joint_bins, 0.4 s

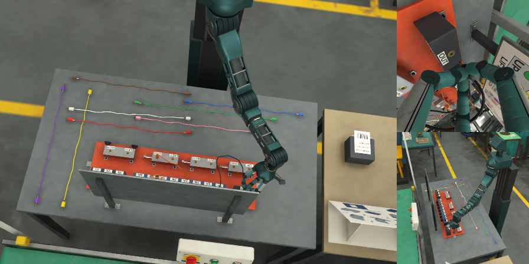R joints -29 44 54 -3 -98 77, 608 178 124, 45 -52 -73, 49 -54 69, 1, tips 0 0 148, 12 7 151, -11 6 151. Torso joints 775. Base. Camera 1125 -113 1927, -39 3 -92, -6 100 6

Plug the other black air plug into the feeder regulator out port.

128 129 119 128 136 129 29 128 128 128 128 128 128 128 128 128 128 128 128 128
